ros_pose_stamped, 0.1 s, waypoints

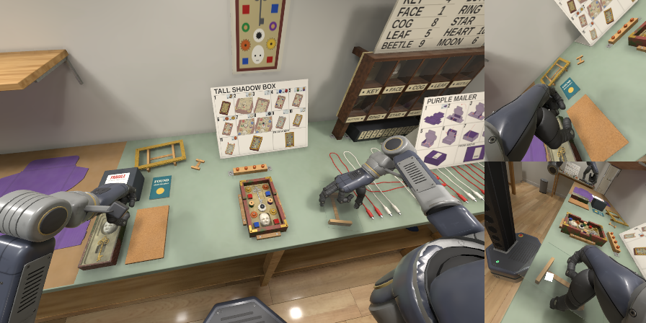R 374 -406 45, -28 7 -96, 15 99 3, 61, tips 15 -2 124, 20 35 72, 3 112 125, -14 110 120, -19 34 62. L 408 250 144, 0 0 -100, -99 15 0, 9, tips 18 -30 107, 18 -64 108, 7 -44 74, -10 -40 66, -22 -39 59. Base. Camera 111 -14 620, 67 -11 -74, -17 -99 0
right_pose: {position: {x: 0.3740, y: -0.4059, z: 0.0450}, orientation: {x: -0.072, y: -0.987, z: -0.025, w: 0.143}}
right_gripper: {position: 0.0606}
right_thumb: {thumb_x: 0.0148, thumb_y: -0.0021, thumb_z: 0.1240}
right_index: {index_x: 0.0199, index_y: 0.0353, index_z: 0.0719}
right_middle: {middle_x: 0.0026, middle_y: 0.1118, middle_z: 0.1252}
right_ring: {ring_x: -0.0138, ring_y: 0.1101, ring_z: 0.1199}
right_little: {little_x: -0.0190, little_y: 0.0340, little_z: 0.0621}
left_pose: {position: {x: 0.4082, y: 0.2501, z: 0.1438}, orientation: {x: -0.652, y: 0.758, z: 0.002, w: 0.000}}
left_gripper: {position: 0.0088}
left_thumb: {thumb_x: 0.0177, thumb_y: -0.0299, thumb_z: 0.1066}
left_index: {index_x: 0.0182, index_y: -0.0637, index_z: 0.1076}
left_middle: {middle_x: 0.0066, middle_y: -0.0436, middle_z: 0.0736}
left_ring: {ring_x: -0.0102, ring_y: -0.0402, ring_z: 0.0659}
left_little: {little_x: -0.0218, little_y: -0.0391, little_z: 0.0594}
base: {forward: 0.0000, left: 0.0000, turn_left: 0.000}

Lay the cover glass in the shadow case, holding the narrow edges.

right_pose: {position: {x: 0.3741, y: -0.4051, z: 0.0469}, orientation: {x: -0.075, y: -0.986, z: -0.027, w: 0.144}}
right_gripper: {position: 0.0465}
right_thumb: {thumb_x: 0.0119, thumb_y: 0.0179, thumb_z: 0.1240}
right_index: {index_x: 0.0199, index_y: 0.0353, index_z: 0.0718}
right_middle: {middle_x: 0.0037, middle_y: 0.0992, middle_z: 0.1275}
right_ring: {ring_x: -0.0129, ring_y: 0.1025, ring_z: 0.1220}
right_little: {little_x: -0.0192, little_y: 0.0338, little_z: 0.0613}
left_pose: {position: {x: 0.4083, y: 0.2503, z: 0.1437}, orientation: {x: -0.650, y: 0.760, z: 0.001, w: -0.003}}
left_thumb: {thumb_x: 0.0176, thumb_y: -0.0291, thumb_z: 0.1066}
left_middle: {middle_x: 0.0066, middle_y: -0.0436, middle_z: 0.0735}
left_ring: {ring_x: -0.0103, ring_y: -0.0408, ring_z: 0.0650}
left_little: {little_x: -0.0215, little_y: -0.0391, little_z: 0.0594}
base: {forward: 0.0000, left: 0.0004, turn_left: 0.000}
